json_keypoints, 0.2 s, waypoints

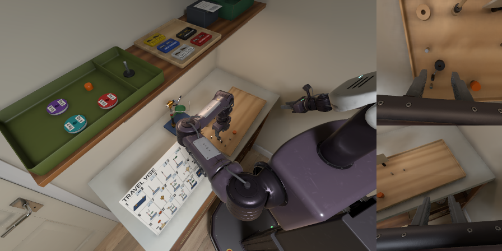R 426 -367 201, 69 12 -71, 18 -98 0, 32. L 492 10 78, 0 0 -100, 35 -94 0, 45. Base. Camera 15 390 988, 55 -20 -81, -41 -91 -5
{"right": {"points": [342.3, -381.5, 285.7, 421.1, -340.7, 200.7, 430.3, -392.3, 200.7]}, "left": {"points": [491.7, 10.2, 198.0, 503.2, -20.1, 78.0, 480.3, 40.8, 78.1]}, "base": [0.0, 0.0, 0.000]}

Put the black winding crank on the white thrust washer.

{"right": {"points": [342.2, -381.2, 285.7, 421.0, -340.5, 200.7, 430.2, -392.1, 200.7]}, "left": {"points": [491.9, 8.8, 178.3, 503.0, -21.4, 58.3, 480.7, 39.7, 58.4]}}
